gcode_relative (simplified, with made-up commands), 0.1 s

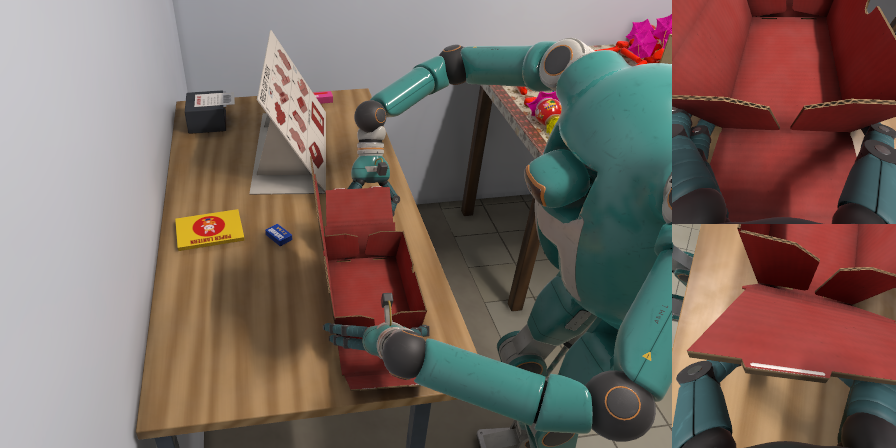R 454 -202 44, 6 56 -83, 97 17 19, 34, tips 0 -26 130, 12 25 131, -12 25 131. L 496 110 24, 2 -78 -63, -100 2 -6, 126, tips 0 91 135, 12 -95 134, -12 -84 141. Base. Camera 674 890 915, -10 -78 -62, -99 13 0

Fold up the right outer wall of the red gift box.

T1 G91 G1 X2.1 Y0.6 Z1.0 A-0.1 B-1.0 C1.5 S34.5
